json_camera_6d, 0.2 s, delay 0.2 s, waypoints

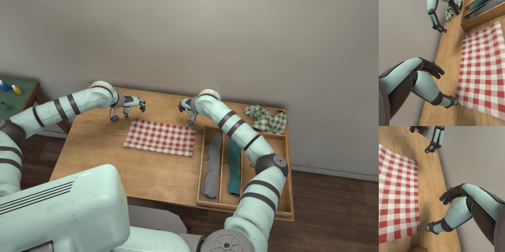R -8 -44 994, 0 52 86, -62 -67 40, 56, tips 12 5 104, 18 74 105, 4 74 105. L -221 -53 990, -7 50 86, -81 48 -35, 57, tips 12 -5 105, 18 -74 105, 3 -74 105. Base. Camera 985, 3 -47 -88
{"right": {"position": [-0.008, -0.044, 0.994], "rotation": [-0.783, 0.532, -0.323, -0.622, -0.672, 0.402], "gripper": 0.056, "thumb": [0.012, 0.005, 0.104], "index": [0.018, 0.074, 0.105], "middle": [0.004, 0.074, 0.105]}, "left": {"position": [-0.221, -0.053, 0.990], "rotation": [0.587, 0.720, -0.370, -0.806, 0.478, -0.349], "gripper": 0.057, "thumb": [0.012, -0.005, 0.105], "index": [0.018, -0.074, 0.105], "middle": [0.003, -0.074, 0.105]}, "base": [0.000, 0.000, 0.000]}

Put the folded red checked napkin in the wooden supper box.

{"right": {"position": [-0.028, -0.051, 0.980], "rotation": [-0.637, 0.668, -0.384, -0.770, -0.572, 0.282], "gripper": 0.060, "thumb": [0.012, 0.004, 0.104], "index": [0.018, 0.075, 0.105], "middle": [0.004, 0.075, 0.105]}, "left": {"position": [-0.206, -0.037, 0.966], "rotation": [0.400, 0.817, -0.416, -0.916, 0.337, -0.220], "gripper": 0.060, "thumb": [0.012, -0.004, 0.105], "index": [0.018, -0.073, 0.105], "middle": [0.003, -0.075, 0.105]}, "base": [0.000, 0.000, 0.000]}
